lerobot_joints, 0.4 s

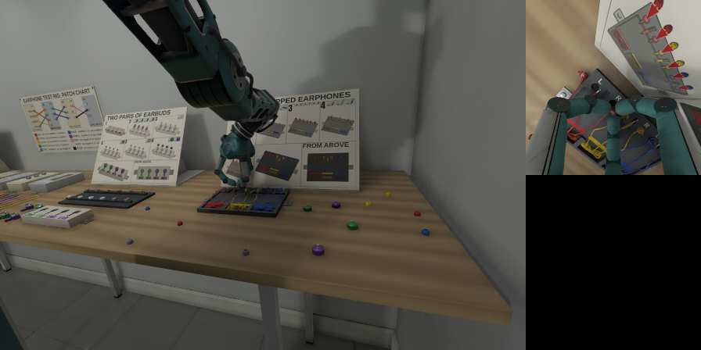R joints -59 44 41 47 -95 75, 258 487 25, -11 9 -99, 94 -30 -13, 9, tips 0 -13 136, 11 6 136, -11 6 136. Torso joints 685. Base. Camera 195 -172 255, 20 93 -30, 97 -24 -10
{"j1.pos": -58.8, "j2.pos": 44.5, "j3.pos": 40.7, "j4.pos": 46.8, "j5.pos": -94.6, "j6.pos": 75.3, "grip.pos": 6, "thumb_x.pos": 0.0, "thumb_y.pos": -13.3, "thumb_z.pos": 136.2, "index_x.pos": 10.8, "index_y.pos": 6.3, "index_z.pos": 136.4, "middle_x.pos": -11.2, "middle_y.pos": 6.5, "middle_z.pos": 136.1, "t1.pos": 685.3, "forward.pos": 0.0, "left.pos": 0.0, "turn_left.pos": 0.0}

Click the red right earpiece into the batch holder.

{"j1.pos": -57.9, "j2.pos": 44.6, "j3.pos": 37.6, "j4.pos": 46.9, "j5.pos": -91.9, "j6.pos": 74.8, "grip.pos": 0, "thumb_x.pos": 0.0, "thumb_y.pos": -11.7, "thumb_z.pos": 135.4, "index_x.pos": 8.0, "index_y.pos": 5.1, "index_z.pos": 134.7, "middle_x.pos": -9.0, "middle_y.pos": 5.4, "middle_z.pos": 134.8, "t1.pos": 685.3, "forward.pos": 0.0, "left.pos": 0.0, "turn_left.pos": 0.0}
